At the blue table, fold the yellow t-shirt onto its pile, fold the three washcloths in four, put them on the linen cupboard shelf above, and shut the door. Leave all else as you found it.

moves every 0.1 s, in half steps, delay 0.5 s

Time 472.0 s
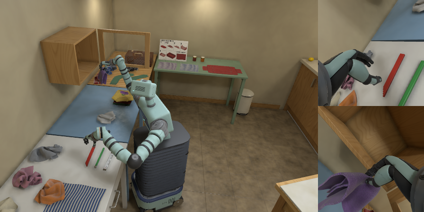C532 R378710734452586515413451508002t506528604i518540605m504545607e445752735 L394770547488599506589514456042t513488605i518433605m504433605e476747488

R506476519502506502500
R504484513502504500500
R503488506
R504492503
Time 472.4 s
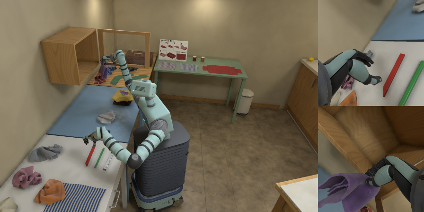C532 R379701744453586519414451512002t506528604i518540605m504545607e442744735 L394770547488599506589514456042t513488605i518433605m504433605e476747488

hold
hold
hold
hold
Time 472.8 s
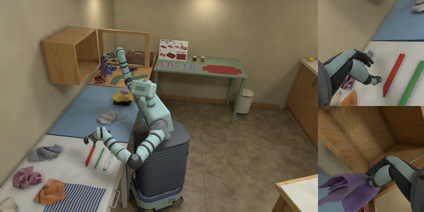C532 R379698748453586520414450513002t506528604i518539605m504545607e441740734 L394770547488599506589514456042t513488605i518433605m504433605e476747488

hold
hold
R504494497
hold
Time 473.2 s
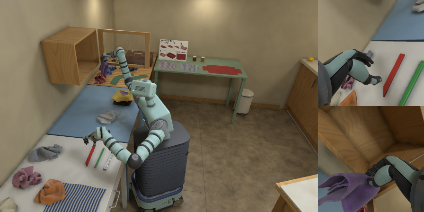C532 R379697748453586521414450513002t506528604i518539605m504545607e441740734 L394770547488599506589514456042t513488605i518433605m504433605e476747488

R504496499
hold
hold
hold
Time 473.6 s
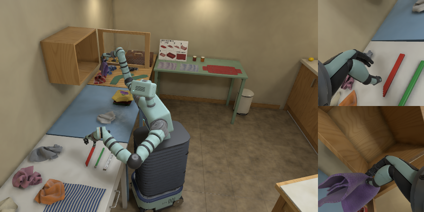C532 R379697748453586521414450514002t506528604i518539605m504545607e441740734 L394770547488599506589514456042t513488605i518433605m504433605e476747488

hold
hold
hold
hold
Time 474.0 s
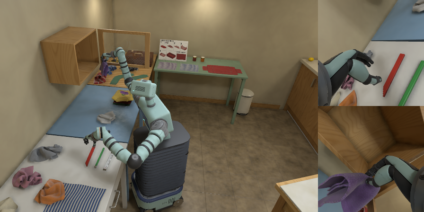C532 R379697748453586521414450513002t506528604i518539605m504545607e441740734 L394770547488599506589514456042t513488605i518433605m504433605e476747488

hold
hold
hold
hold
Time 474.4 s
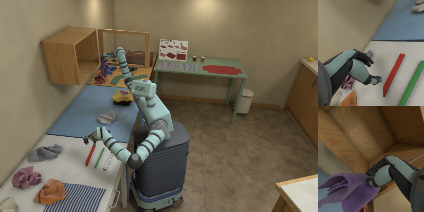C532 R379697748453586521414450513002t506528604i518539605m504545607e441740734 L394770547488599506589514456042t513488605i518433605m504433605e476747488

hold
hold
hold
Re481506491
Re466506485
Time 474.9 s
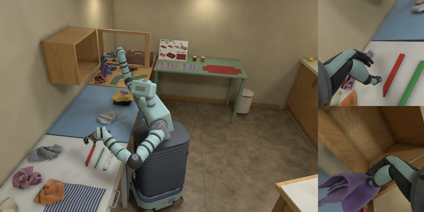C532 R379697748453586521414450513002t506528604i518539605m504545607e441740734 L394770547488599506589514456042t513488605i518433605m504433605e476747488

Re464506481 Le498500502
Re462504479
Re464504479
Re463502477
Re461500475
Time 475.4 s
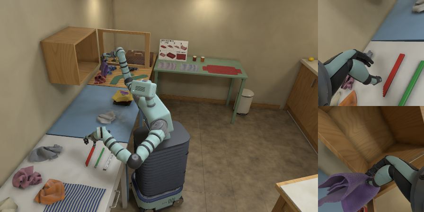C532 R379697748453586521414450514002t506528604i518539605m504545607e439740734 L394770547488599506589514456042t513488605i518433605m504433605e476747488

R500494498
R496496499
R494496501
R490496501
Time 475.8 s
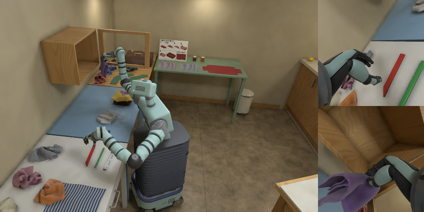C532 R379697748453586521414450513002t506528604i518539605m504545607e432741729 L394770547488599506589514456042t513488605i518433605m504433605e476746488

R482496502
R473496503
R469496502
R467498504
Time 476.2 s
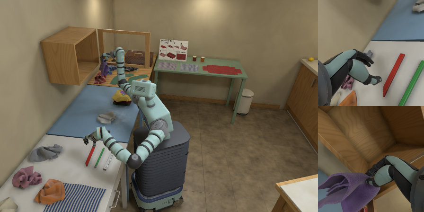C532 R378697748453586521414450513002t506528604i518539605m504545607e427741726 L393771547488599506589514456042t513488605i518433605m504433605e476747488

R467496504502500502500
R467496504
R467496504
R467498504
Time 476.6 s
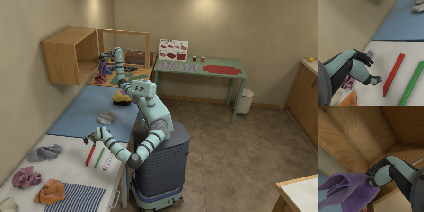C532 R373697749453586521414450514002t506528604i518539605m504545607e426740725 L394770547488599506589514456042t513488605i518433605m504433605e476746488

R465498503
R465498503
R467496504
R467496504
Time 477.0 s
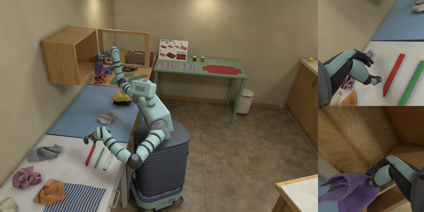C532 R365697750453586521414450513002t506528604i518539605m504545607e425739725 L394770547488599506589514456042t513488605i518433605m504433605e476746488

R465498503
R465498503
R465498503
R463498503
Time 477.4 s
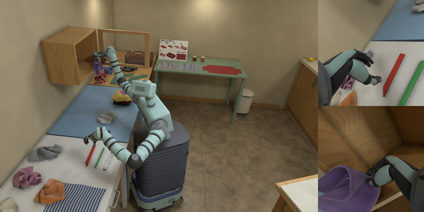C532 R357698751453586521414450513002t506528604i518540605m504545607e425736724 L394770547488599506589514456042t513488605i518433605m504433605e476746488

R463498503e489476489
R465498503
R465500503
R467502504
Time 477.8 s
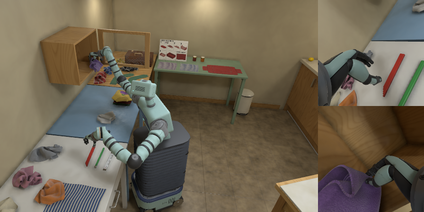C532 R348698753454586521414450513002t506528604i518540605m504545607e425732724 L394770547488599506589514456042t513488605i518433605m504433605e476746488

R467502504
R469502502
R474504501
R478506501
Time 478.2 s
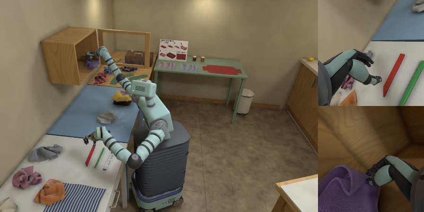C532 R339699754453586521414450513002t506528604i518539605m504545607e424726722 L394770547488599506589514456042t513488605i518433605m504433605e476746488

R484506500
R488506498
R492506499
R498502500
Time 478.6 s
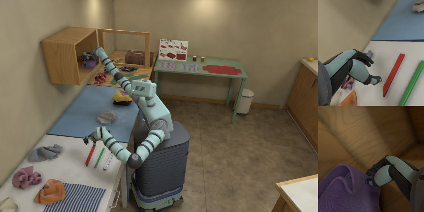C532 R331700755453586521414450513002t506528604i518540605m504545607e420721717 L394770547488599506589514456042t513488605i518433605m504433605e476746488

hold
R504498499
hold
hold
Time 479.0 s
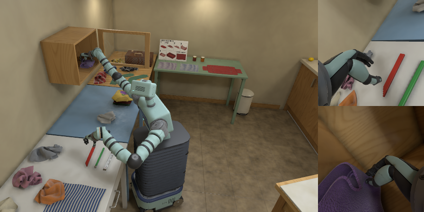C532 R327702755453586521414450513002t506528604i518540605m504545607e417719714 L394770547488599506589514456042t513488605i518433605m504433605e476746488

hold
R502496498500502500500
R502496498500506498500
R500498498500510498500
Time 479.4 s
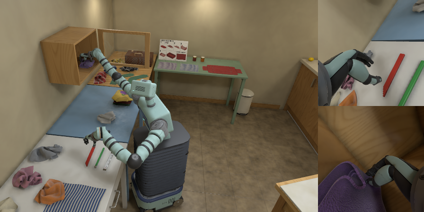C532 R326703755453586521414450513002t506528604i518540605m504545607e417719713 L394770547488599506589514456042t513488605i518433605m504433605e476746488

R500498498500514498500
R500498498500516498500
R500498498498516498500
R500498498498516498500
R498498498498516498500
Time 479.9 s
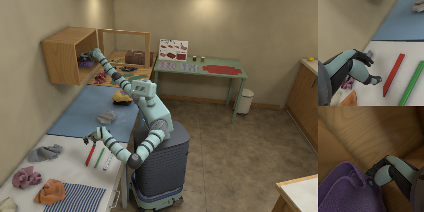C532 R326703756454586522414451515001t506528604i518540605m504545607e416719713 L394770547488599506589514456042t513488605i518433605m504433605e476746488

R498498498501516496500
R500496498501516496500
R500498498498516498500
R500498498498514498500
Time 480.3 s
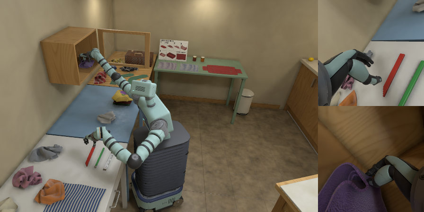C532 R325703756459587527416452525001t505528604i518539605m504545607e415719712 L394770547488599506589514456042t513488605i518433605m504433605e476746488

R502496498500512498500
R502496498
R502498498500504500500
hold
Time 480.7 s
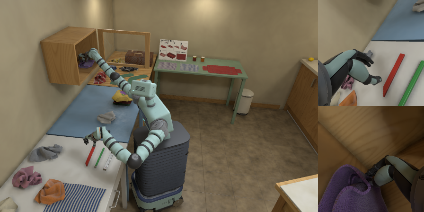C532 R324704756465588531418455535001t505529604i518539604m504545607e413717709 L394770547488599506589514456042t513488605i518433605m504433605e476746488

hold
Ri499503501m499503500
Ri499504501m499505500
Ri499504501m500505500
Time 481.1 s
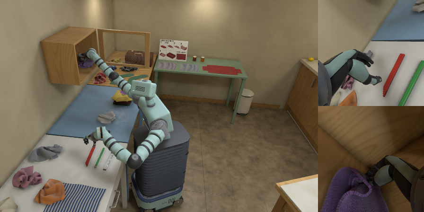C532 R324704756469589533421456542001t505529604i518539604m504545607e412715706 L394770547488599506589514456042t513488605i518433605m504433605e476746488

Ri499505501m500505500
Ri499505500m500505499
Ri499505500m500505499
Ri499505500m500505499
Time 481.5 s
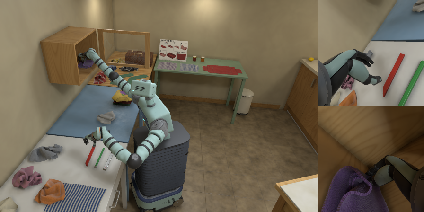C532 R324704756469589533421456543001t505532603i518543606m504549608e411715706 L394770547488599506589514456042t513488605i518433605m504433605e476746488

Ri500505500m500505499
Ri500505500m500505499
Ri500504500m500505499
Ri500504499m500505498
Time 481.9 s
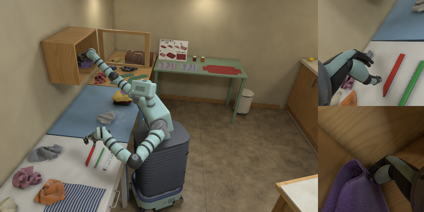C532 R324704756469589533421456543001t509543600i517554608m504558608e411715706 L394770547488599506589514456042t513488605i518433605m504433605e476746488

Ri500504499m500505498
Ri500504499m500506499
Ri500505499m500507500
Ri500505499m500506500
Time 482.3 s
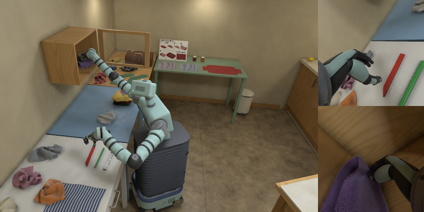C532 R324704756469589533421456543003t513548597i517562608m504565607e411715706 L394770547488599506589514456042t513488605i518433605m504433605e476746488

Ri500506499
Ri500507499
hold
hold
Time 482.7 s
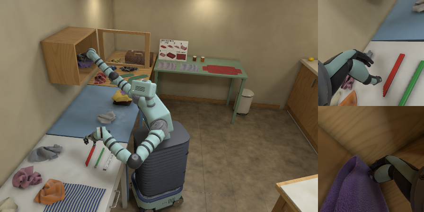C532 R324704756469589533421456543007t514549597i517567607m504572606e411715706 L394770547488599506589514456042t513488605i518433605m504433605e476746488

hold
R506488497502500502500
R508480497
R510474497501500504500
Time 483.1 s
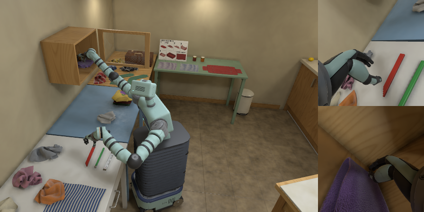C532 R324704756469589533421456543013t514549597i518574606m504576605e411715706 L394770547488599506589514456042t513488605i518433605m504433605e476746488

R511470495503500506500
R511468495503500506500
R509470495503500504500
R509474495503500504500
R509478495
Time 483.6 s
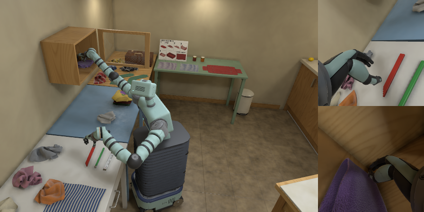C532 R324702756468589534421455543014t514549597i518576605m504576605e412714705 L394770547488599506589514456042t513488605i518433605m504433605e476746488

R506486499
R504494499500500502500
hold
hold
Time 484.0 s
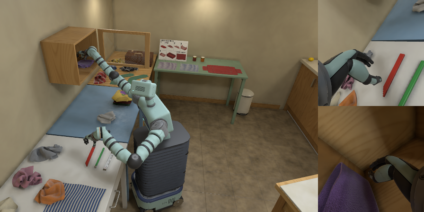C532 R325696755465587536423452542014t514549597i518576605m504576605e412713705 L394770547488599506589514456042t513488605i518433605m504433605e476746488

R510494497500498500500t499485506i500490500m500489500
R517490494500496500500t498464508
R527486492498494500500
R536482489496492499500
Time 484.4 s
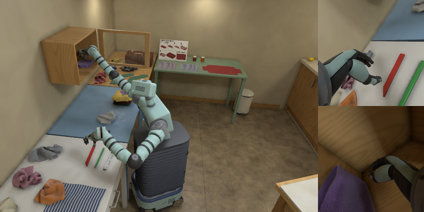C532 R326693755463586536424450542014t514549597i518576605m504576605e412712705 L394770547488599506589514456042t513488605i518433605m504433605e476746488

R542478485496490499500
R545478484494488499500
R547480482494488499500
R547480482496488499500
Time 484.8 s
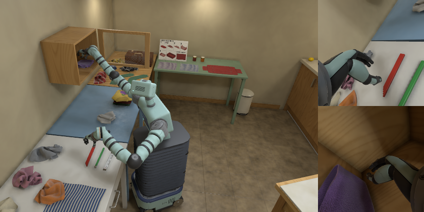C532 R327693755463586535424450540021t513535602i517569605m504568606e413713706 L394770547488599506589514456042t513488605i518433605m504433605e476746488

R547482482496488499500
R545486480494488497500e516506516
R545486480493488495500e517500512
R545486478491488495500e507498505
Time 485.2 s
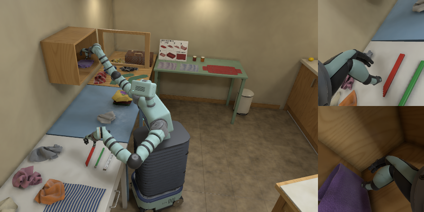C532 R335689752460587530421451536039t512514605i517566605m504566606e416716711 L394770547488599506589514456042t513488605i518433605m504433605e476746488

R544488476493488493500e504496503
R542490475493488493500e500496500
R539490477493488493500e502496500
R535492478493490493500e502494500
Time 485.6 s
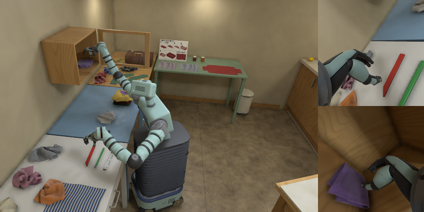C532 R344686748459588524417453531040t512514605i517566605m504566606e420718716 L394770547488599506589514456042t513488605i518433605m504433605e476746488

R528494484495492495500
R518496488
R509496493498498498500
hold
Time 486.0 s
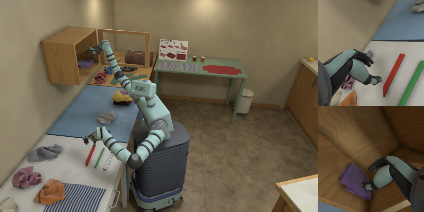C532 R353684743461591515413458525040t512514605i517566605m504566606e422718717 L394770547488599506589514456042t513488605i518433605m504433605e476746488

hold
R509496495t500502500i500497500m500497500
R517496492500498502500t501504500i500498500m500498500
R528498488500494502500t501510498i500494499m500497499
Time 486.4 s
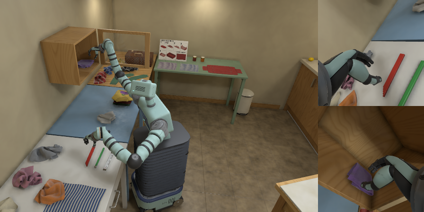C532 R358683739463592510410462521040t512514605i517566605m504566606e422717718 L394770547488599506589514456042t513488605i518433605m504433605e476746488

R539498481500492502500t500502500i500499500m500499500
R550498472500490502500t500498500
R557500465500490502500i500501500
R558502457500486502500e519522521
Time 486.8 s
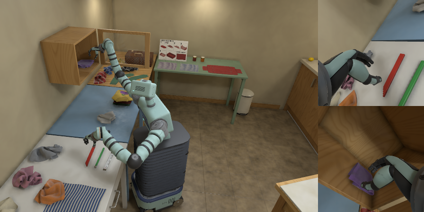C532 R359683739464593509410463521039t512514605i517565605m504565606e423717718 L394770547488599506589514456042t513488605i518433605m504433605e476746488

R555504451500484502500e529518526
R541504447500484500500e527512522
R524508443500484498500e518510515
R513514435498484498500e515514512
